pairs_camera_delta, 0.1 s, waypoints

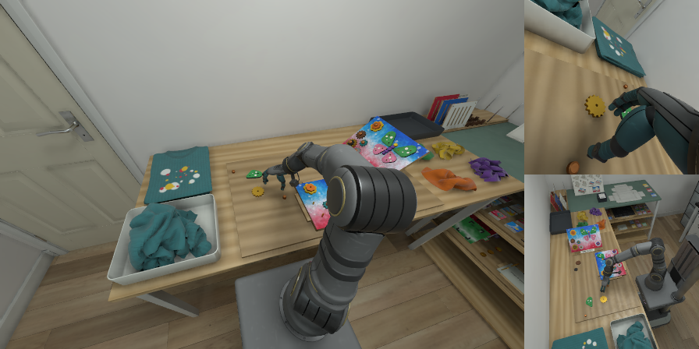R 48 41 705, 0 70 71, -87 -35 34, 61, tips 13 2 104, 18 76 105, 4 76 105. Base. Camera 623, 0 -69 -72

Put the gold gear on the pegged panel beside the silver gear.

position x=-66 y=+12 z=+36 rotation rx=+0.5 ry=-0.3 rz=-0.4 grip=+1 thumb thumb_x=+0 thumb_y=-1 thumb_z=+0 index index_x=+0 index_y=+0 index_z=+0 middle middle_x=+0 middle_y=+0 middle_z=+0 | base forward=+1 left=+1 turn_left=+0.0
